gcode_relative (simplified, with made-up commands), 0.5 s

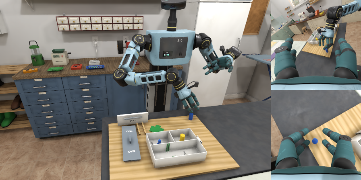R 477 2 99, 33 54 -78, 86 -51 1, 34, tips 19 -26 131, 19 25 131, -19 26 131, -19 -26 131. L 398 147 284, 51 -82 -25, -83 -40 -39, 112, tips 19 66 131, 19 -66 131, -19 -66 131, -19 66 131. Base. Camera 1139 -446 571, -88 16 -45, 18 98 0

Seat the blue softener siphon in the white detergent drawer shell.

T1 G91 G1 X-0.1 Y3.3 Z-12.6 A0.3 B-0.1 C0.1 S34.6
